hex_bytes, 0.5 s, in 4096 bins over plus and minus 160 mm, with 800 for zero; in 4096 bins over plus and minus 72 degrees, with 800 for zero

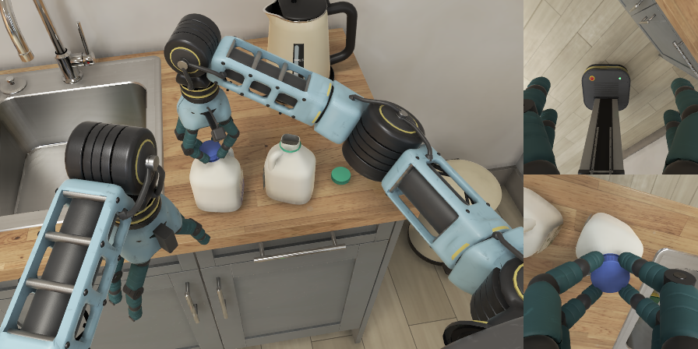R -119 623 562, -2 100 2, -92 -1 -39, 13, tips 20 -14 130, 19 15 130, -19 16 130, -19 -17 131. L -158 560 295, 0 100 0, 59 0 81, 112, tips 19 66 131, 19 -66 131, -19 -66 131, -19 66 131. Camera 782, -3 78 62, 100 4 0

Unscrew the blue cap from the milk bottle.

80A7FF807800800800FFF8008008008008008008008008008008008007FC7FF7FE800800800000800800800800800800800800800800800800
